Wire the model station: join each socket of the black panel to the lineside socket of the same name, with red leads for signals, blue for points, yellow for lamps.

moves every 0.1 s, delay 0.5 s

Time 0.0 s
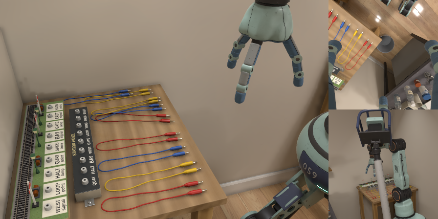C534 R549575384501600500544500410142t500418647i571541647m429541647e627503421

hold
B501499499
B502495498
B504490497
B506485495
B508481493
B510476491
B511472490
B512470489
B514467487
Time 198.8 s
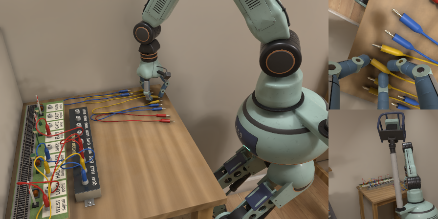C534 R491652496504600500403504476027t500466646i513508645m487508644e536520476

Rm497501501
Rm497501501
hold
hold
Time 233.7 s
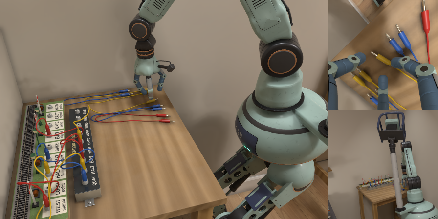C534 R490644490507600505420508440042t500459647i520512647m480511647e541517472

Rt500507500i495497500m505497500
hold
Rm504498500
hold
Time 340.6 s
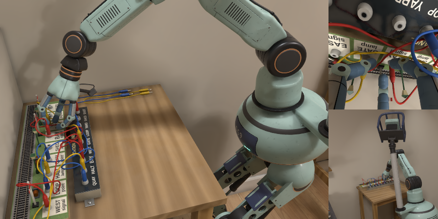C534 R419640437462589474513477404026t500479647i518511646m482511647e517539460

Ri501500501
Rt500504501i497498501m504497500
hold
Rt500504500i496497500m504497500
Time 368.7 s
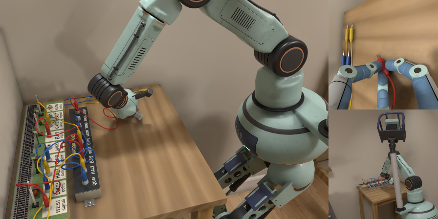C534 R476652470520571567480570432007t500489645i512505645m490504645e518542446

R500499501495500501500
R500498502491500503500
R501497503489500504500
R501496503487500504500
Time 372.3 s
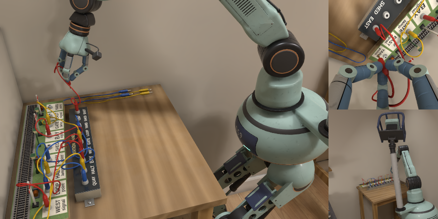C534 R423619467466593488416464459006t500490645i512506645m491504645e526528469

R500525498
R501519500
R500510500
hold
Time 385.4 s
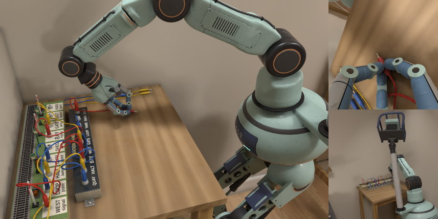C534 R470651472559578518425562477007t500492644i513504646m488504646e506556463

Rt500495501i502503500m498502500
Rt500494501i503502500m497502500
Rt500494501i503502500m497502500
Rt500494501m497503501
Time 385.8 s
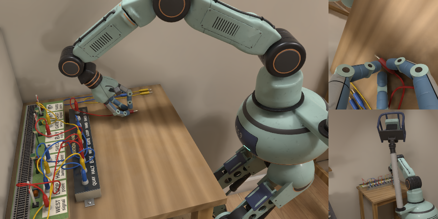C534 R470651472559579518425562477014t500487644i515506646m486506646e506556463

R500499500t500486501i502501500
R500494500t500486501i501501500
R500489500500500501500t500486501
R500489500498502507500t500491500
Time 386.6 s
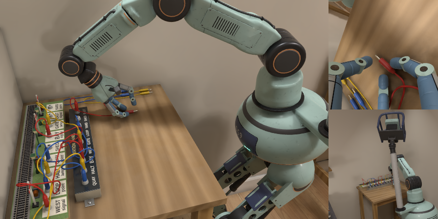C534 R470650472559579518425562477035t500468646i519511646m481511647e506555463

R502492501496504516500
R502492500497504516500
R502492500497503516500
R502493500497503516500
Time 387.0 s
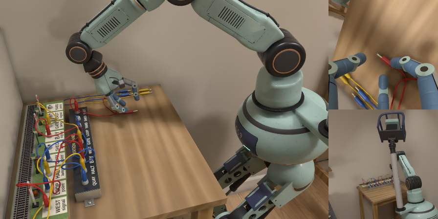C534 R470646472546588512415548477041t500459646i519511646m481512647e513543465

R503493501497503515500
R502495500498502509500
hold
hold
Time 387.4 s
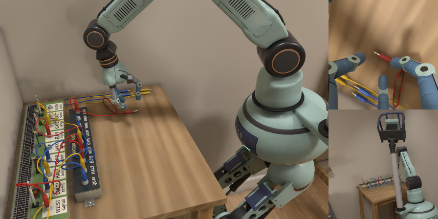C534 R470643472524597505405525480042t500459647i519511646m480511647e524530466

hold
Rt500507500i496497500m505497499
hold
Ri496498500m504497500
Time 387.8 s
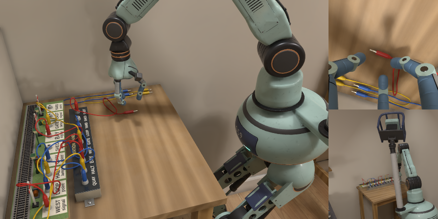C534 R470640472505600501402505483042t500459647i519511646m480511647e534522467

Rm502499500
Rt500501500
hold
hold
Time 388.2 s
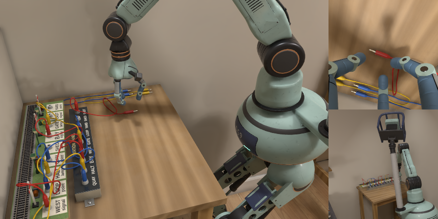C534 R470640472505600500402505483040t500460647i519511646m481511647e534522467

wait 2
R500510499500495500500
R500519499500490500500
R500520499500490500500
R500517498500493500500
R500514499500496501500
R500511500
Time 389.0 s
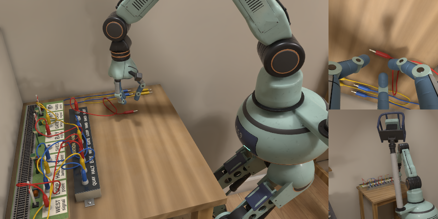C534 R470640472505600500402505483030t500466647i515509646m485509647e534522467

R500508500
R500506500
R500504500
R500503500
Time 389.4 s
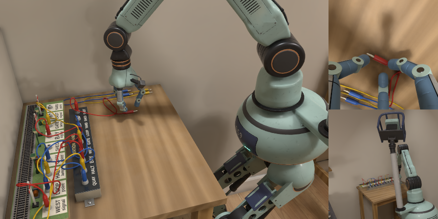C534 R470648471505600501405505471030t500466647i515509646m485509647e529525467

hold
hold
Ri499499500m501499500
Rt500501500
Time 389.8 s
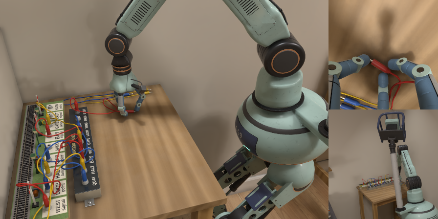C534 R470652471504600501405504469030t500466647i515509646m485509647e528527467

hold
Ri499499500m501499500
Rt500500501i499499500m501499500
hold
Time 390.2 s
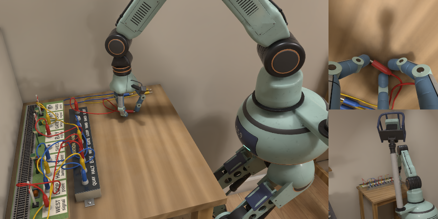C534 R470652471504600501405504469030t500466646i515509646m485509646e527527467

Ri499499500m501499500
Rm501499500
Ri499500500
Ri499500500m501500500
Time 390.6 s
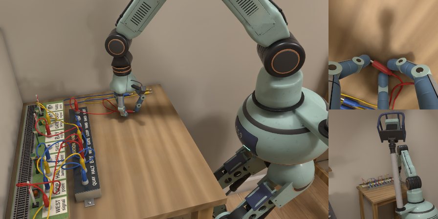C534 R470652471504600501405504469028t500467646i514508646m486508646e527527467

Rm501500500
Ri498500500m502500500
hold
hold
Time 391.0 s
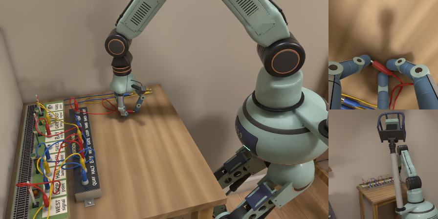C534 R470652471504600501405504469026t500467647i513507646m487507646e527527467

R500501499502500494500i499500500
R499500499504500486500
R497500499505500483500
R497500500506500481500m501500500
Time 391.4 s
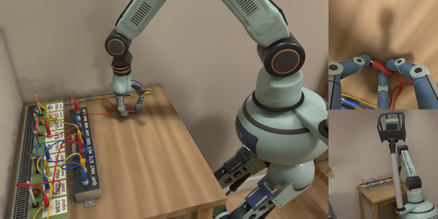C534 R470652471504600501405504469025t500468647i513507646m487507646e527527467

R498501500506500481500
R498501499506500481500
R499501499506500481500
R499502499506500481500
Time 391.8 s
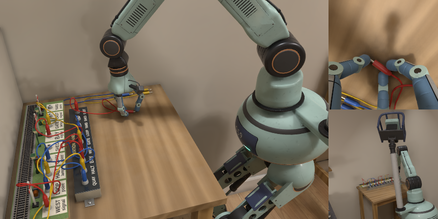C534 R470652471514599504406514470025t500467647i512507647m488507647e524530466

R498502500506500481500
R498502500506500481500
R499501500504500487500
R500501500502500494500
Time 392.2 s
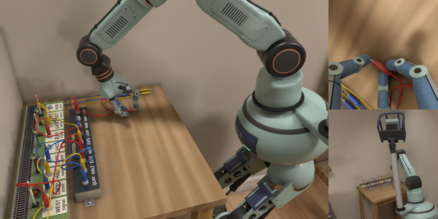C534 R470652471541591513414542472025t500467647i513507647m488507647e514543464

R501500500i500501500
hold
Rt500504500i499500500
Rt500507500i499500500
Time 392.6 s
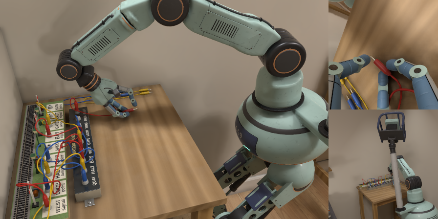C534 R470651471564574520429567477025t500467647i513507647m488507647e504561462

hold
R501500500499500503500t500507500
R501499501498500507500t500507500
R502498501497500510500t500507500
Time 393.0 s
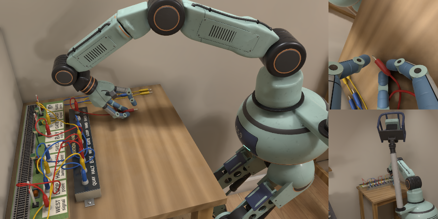C534 R470651471568570522433571478025t500467647i513507647m488507647e502564462

R503497501496500512500t500507500
R503495501496500513500t500507500
R504494501496500515500t500507499
R505493501495500515500t500507499
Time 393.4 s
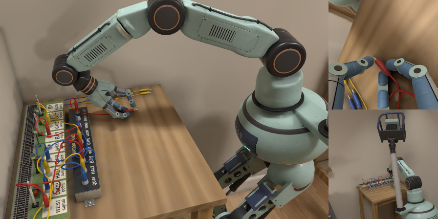C534 R470651471566572521432570478020t500474647i513507647m488507647e503563462

R505491502495500515500t500502499i497498499m503498499
R505489502495500516500t500505498i492495496m508495496
R505487502495500517500t500508495i486492492m514492492
R504485502495500517500t500510495i485492491m515492491
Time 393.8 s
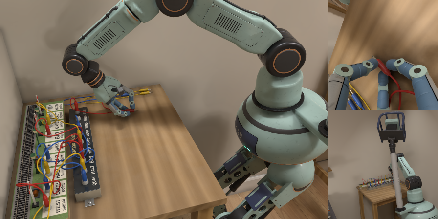C534 R470651471555581518423558475015t500482647i513507647m488507647e509550463

R503486501494500517500
R502490501496500512500
hold
hold
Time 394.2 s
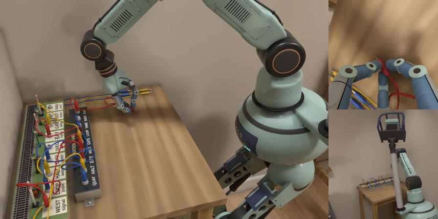C534 R472648472535593511412537471010t500488646i512507647m488506647e520534465

hold
hold
hold
hold
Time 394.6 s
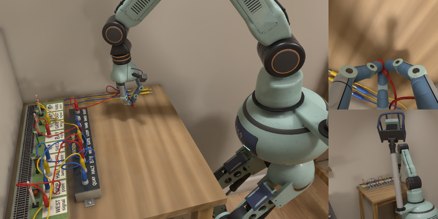C534 R473642472509600503405509469006t500490645i511505646m490505646e532523466

Ri496499500m504499499
Ri498500501m501500501
Ri498500500m501500500
Rt500504498i496497498m503498499
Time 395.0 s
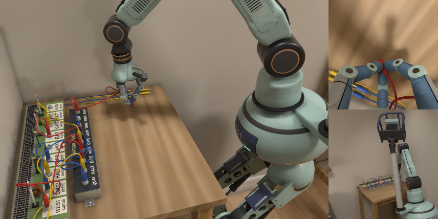C534 R473642472509600503405509469006t500490645i511505646m490505646e533523466

Rt500500499m504497498
Rt500498501i496498498m504498498
hold
hold
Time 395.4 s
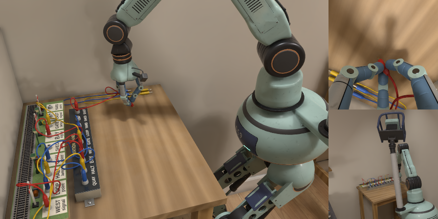C534 R473642472509600503405509469006t500494644i512507648m488507648e533523466

hold
R500497500m503499499
R500494500i497499499
R500493500m502500499
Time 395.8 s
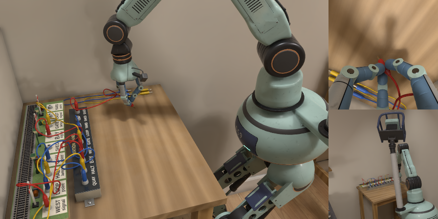C534 R473642472509600503405509469005t500494643i512505647m488505647e533523466

R500493500i498500500m502500500
hold
hold
hold
hold
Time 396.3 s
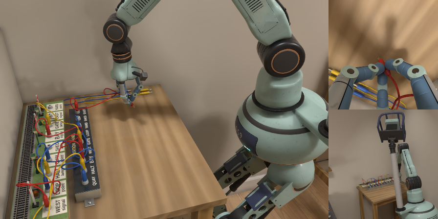C534 R473641472509600503405509469005t500494643i512505647m488505648e533522466

R502502500497500507500
R504504500495500514500m502500500
R505504501495500516500i498500500
R504505501496500516500
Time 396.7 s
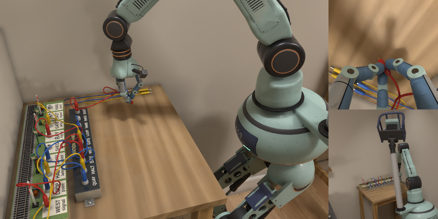C534 R473639472509600503405509469006t500494643i512505648m488505648e534521466

R504505501495501516500
R505505502495501516500
R504504502496500514500
R503504501497500511500
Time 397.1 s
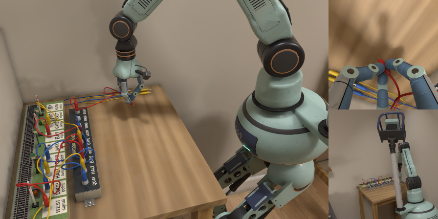C534 R473640472498600499405498469006t500494643i512505648m488506648e538519467

R503504500497500510500
R504504500497500510500
R503503501497500510500
R502503501497501510500
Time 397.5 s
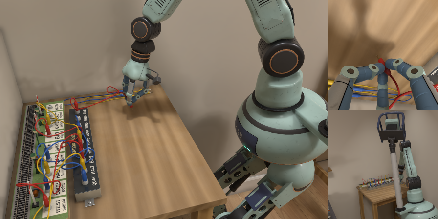C534 R475642472475596491408473471006t500494643i512506649m488506649e544515468

R501502502498501508500
hold
hold
hold
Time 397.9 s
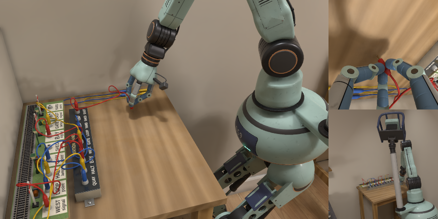C534 R476644473461591487413459473006t500494643i512506649m488506649e546514469

hold
Rt500493502
Rt500489504
Rt500490503
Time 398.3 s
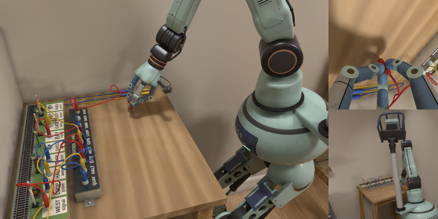C534 R476645473450585485418448475006t500494643i512506649m488506649e545514470

Rm501500500
Ri498500500
hold
Ri499500500
hold
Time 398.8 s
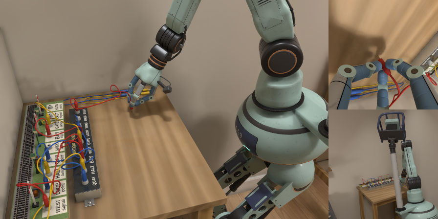C534 R476645473450585485418448475011t500486646i512506649m488506649e545514470

hold
Ri487494491m514494491
Ri486494491
hold
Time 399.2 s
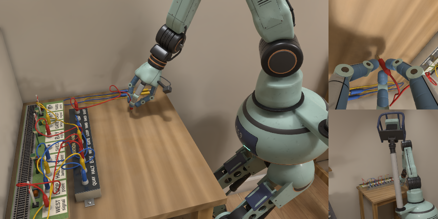C534 R476645473450585485418448475014t500483647i512506649m487506649e545514470

Ri488500494m512499494
hold
hold
hold
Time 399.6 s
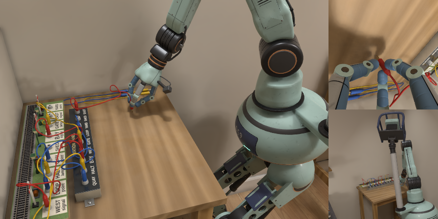C534 R476645473450585485418448475011t500483647i511503647m489504648e545514470

hold
hold
R503502500498500505500
R505504501496500509500
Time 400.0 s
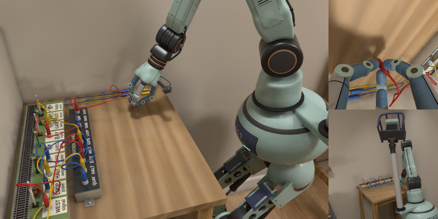C534 R476645473450585485418448475010t500483647i511502646m489502646e545514470

R503505503497500507500
R501506502
R500507500
R500508499
hold
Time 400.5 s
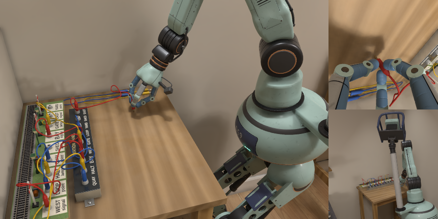C534 R477645473446583483421444477010t500483647i511502646m489503646e545514470

R500503500
Rm510499495
hold
Rm510500496
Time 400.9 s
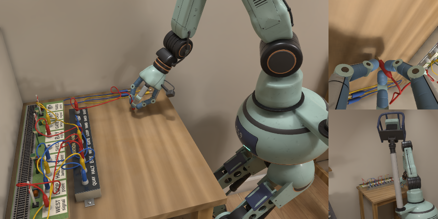C534 R477647474442580481424439478011t500483647i510505646m489504647e542516472

hold
hold
R497501499501501492500i494498497m505500498
R494501499503503486500i499500500m501500500
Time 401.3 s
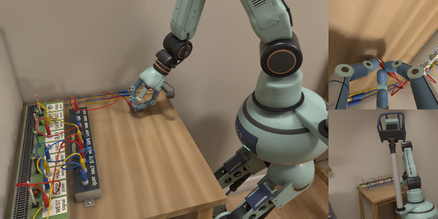C534 R477648474443580481423440478009t500483647i509505646m491503646e541517472

R494501500503504486500t500498500i502501500m498501500
R495501500502503489500t500499500
R495500500502503490500t500501500i502501500
R495500499502503491500t500501500i504502500m496504500
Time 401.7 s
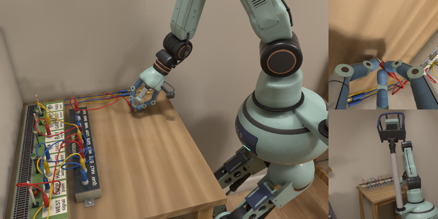C534 R477648473444581481422441478009t500483647i509505646m491503646e541517472

R495501499503503491500i504502501
R495502500502503490500i504502501m497504501
R495503500502503488500
R495504500503504485500
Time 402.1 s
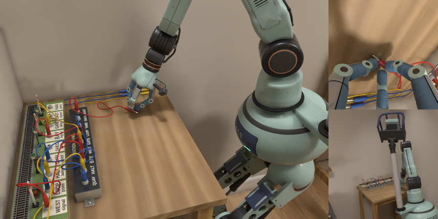C534 R475649473460591487412458479011t500482647i510506646m489504646e541517470

R495504500504504483500
R495506500504504483500
R495503500503505487500
R495495500502506492500
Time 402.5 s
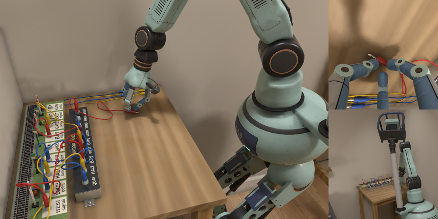C534 R473650473473596492406472482016t500483647i514508646m486507646e539518469

R495487499501507496500
R495481499500508498500
R494480499500509498500
R495482499500508498500
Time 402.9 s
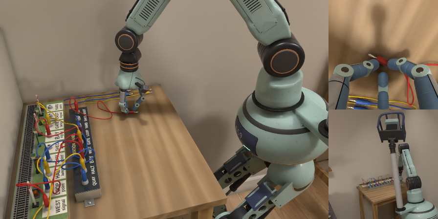C534 R472651473497600498401496487018t500483646i515508647m486508647e532523468

R496488499500505499500
R498494499
hold
R500500500
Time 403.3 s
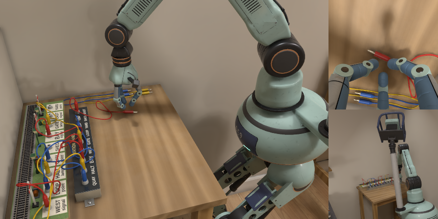C534 R469645473503600500400503498018t500483647i515508647m486508647e531524467

hold
Rt500490500
hold
Rt500490500
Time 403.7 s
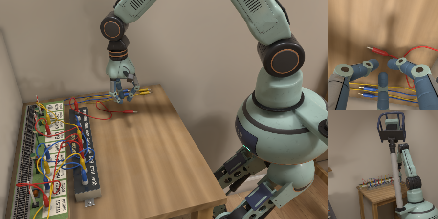C534 R468640473504600500400504504018t500483647i515508647m486508647e532523467

Rt500490500
Rt500493500
hold
hold
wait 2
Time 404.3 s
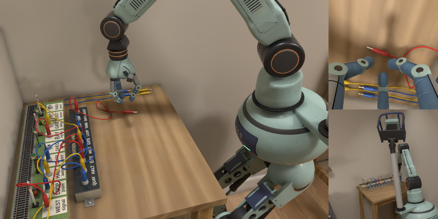C534 R468640473504600500400504504024t500474647i515508647m486508647e532523467

hold
R502509498500495500500
R504518497500490500500
R504520497500490500500
R504517497500492500500
R503514498500495500500
